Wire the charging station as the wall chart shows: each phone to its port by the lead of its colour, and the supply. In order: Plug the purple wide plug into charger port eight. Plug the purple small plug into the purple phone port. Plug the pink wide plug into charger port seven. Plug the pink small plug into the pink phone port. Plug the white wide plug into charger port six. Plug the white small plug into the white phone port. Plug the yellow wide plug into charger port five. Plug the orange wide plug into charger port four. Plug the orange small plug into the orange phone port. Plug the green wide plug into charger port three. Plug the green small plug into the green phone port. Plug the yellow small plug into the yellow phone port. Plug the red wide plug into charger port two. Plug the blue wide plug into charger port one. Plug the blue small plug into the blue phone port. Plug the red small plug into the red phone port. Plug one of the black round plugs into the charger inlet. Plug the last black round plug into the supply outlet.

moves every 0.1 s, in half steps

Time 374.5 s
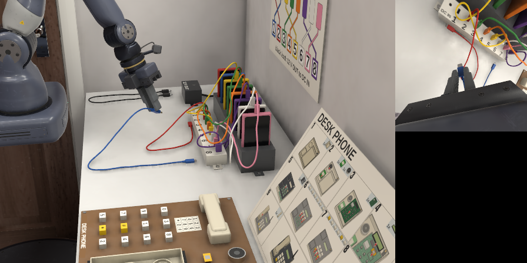C526 R473663610536593492579465449015e419531611

R498494550471464515500
R509492556467460518500
R517492559461460518500
R529490565457462518500
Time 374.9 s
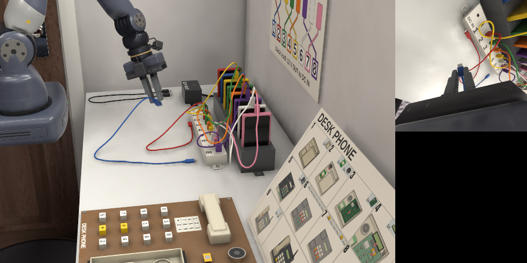C526 R474662622529593476593467484015e420533621

R537490564455464518500
R545488566453468518500
R551488568451472518500
R559496565453480520500
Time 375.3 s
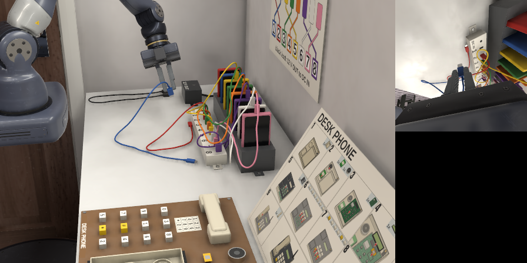C526 R484659636525583451597481517015e428542637

R569506559455490518500
R573524531467500514500
R568538497482508507500
R551538472494510502500
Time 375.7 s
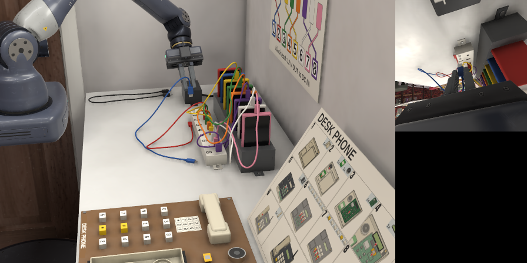C526 R499664644517571432598497521015e441561650

R532532465498506500500
R519520469
R507510478
R501504488
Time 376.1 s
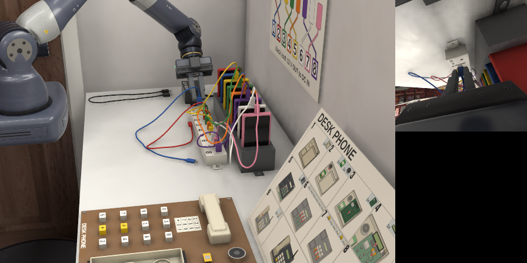C526 R504669638515570431598497519015e446566648

hold
hold
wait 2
R500498496
R502500494
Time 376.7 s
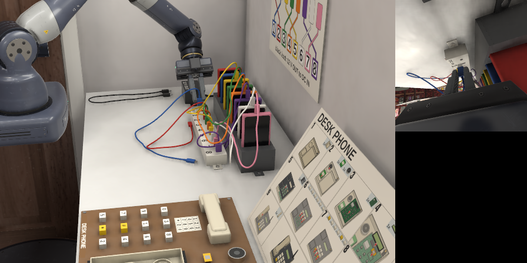C526 R505670638515570431598497519015e446566648

R504502492
R506504492
R506502492500500498500
R504502492
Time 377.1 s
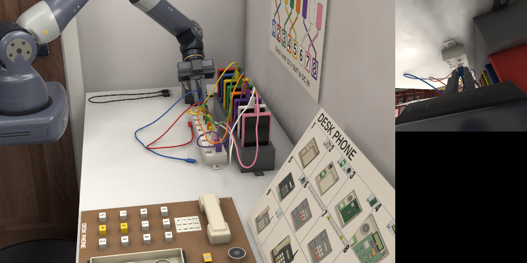C526 R506670636516570431598496518015e447567647

R504504494
R504504494
R504502492
R501500488
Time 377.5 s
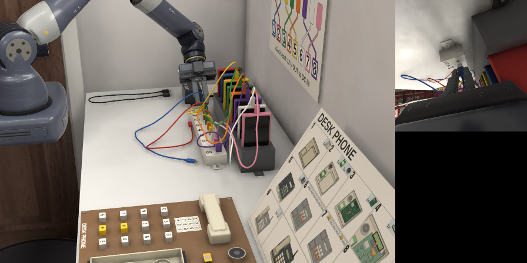C526 R507671635516570431598496519015e448568647

R499498488
R499498488
R499498486
R501498486
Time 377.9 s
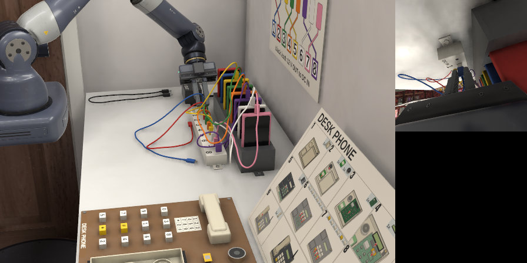C526 R507671632516570431598496519015e449567645

R500498490
R500500494
R498502496
R498506498
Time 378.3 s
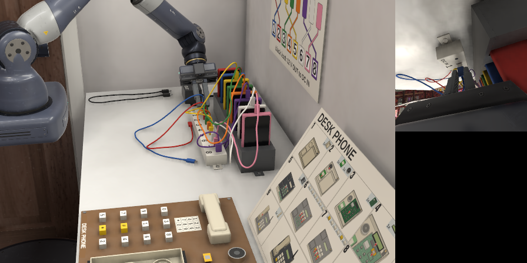C526 R508672631516570431598496518015e449567645

R498508498
R500508498
R500510498
R500512498
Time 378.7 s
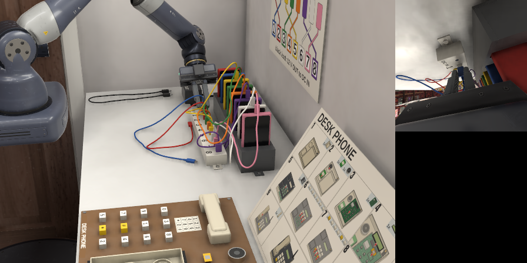C526 R508673632516569430598496518015e449568645

R500516498
R500516498
R500518498
R500520498
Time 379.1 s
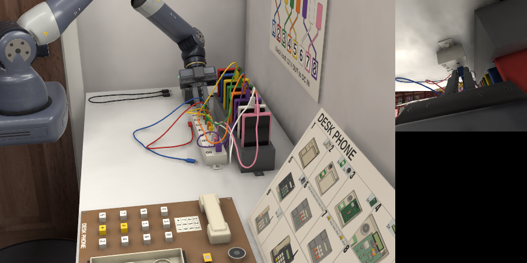C526 R507674632516569430598496519015e450570646

R500516498
hold
R500500498500500500500
R500500498502500500500
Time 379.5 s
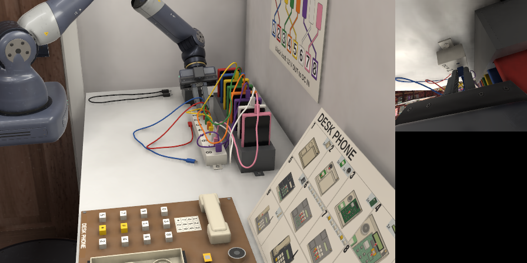C526 R508674632516569429598497519015e450570646

hold
hold
R500500498502500500500
hold
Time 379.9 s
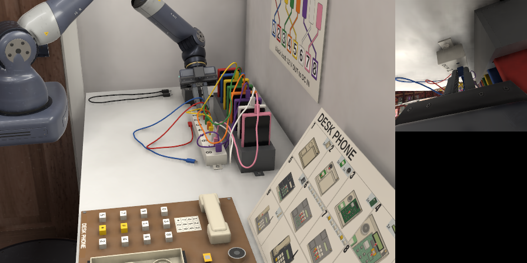C526 R508674632515570430598497518015e450570646

R500500498502500500510
hold
R500500496500500498500
hold
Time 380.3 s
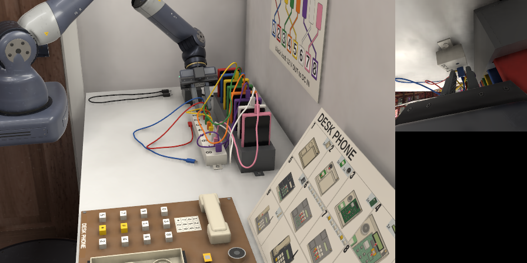C526 R508675631516570430598496518025e450570645

hold
R494488508500500500497
R489474521
R479446527502500498500
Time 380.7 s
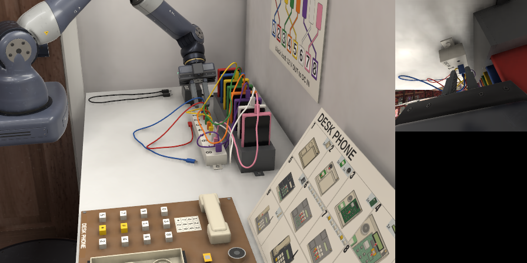C526 R506671634516570430598496518022e449568646

R469424523508502496500
R466418500524508489500
R469424471537516480500
R474438457545524476500
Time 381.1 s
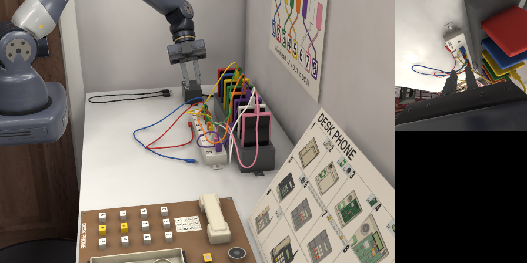C526 R500656634519578441598485511022e437550639

R480452459547526476500
R486456461547528474500
R486458461545530472500
R486458461543532472500
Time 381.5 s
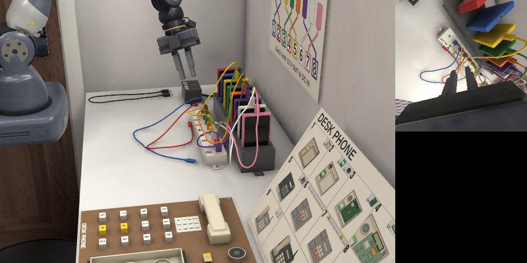C526 R496645625527591469591465478022e424535623

R486460459541534470500
R486466455541536470500
R486472451539536472500
R483480445537540474500
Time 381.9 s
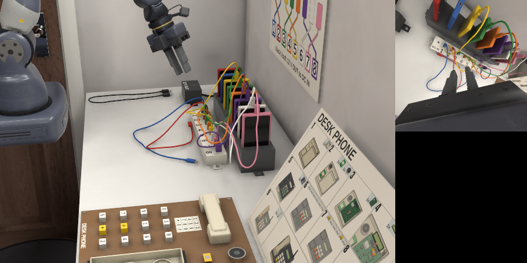C526 R494639616540591486575459448022e410528612

R483492443533540476500
R483502443531540477500
R483510445529540481500
R486516451525538483500
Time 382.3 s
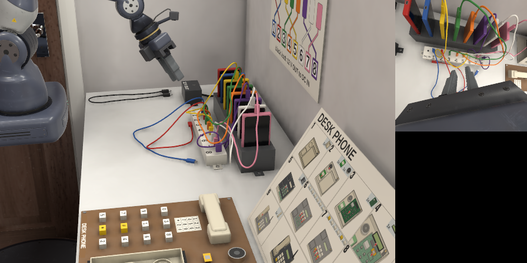C526 R490639603553585494544466416022e404526606

R488520456521534485500
R488520460519530487500
R488518464518528489500
R491516474514520491500
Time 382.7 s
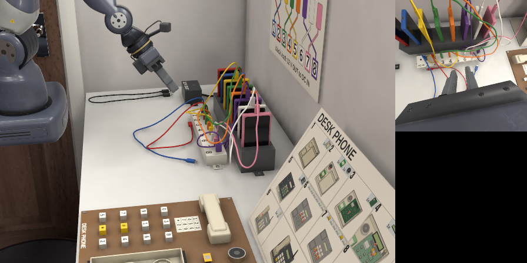C526 R487644595559580493521476405022e406526604

R493512478510516494500
R495510478506514496500
R495508480506514496500
R495512478508518494500
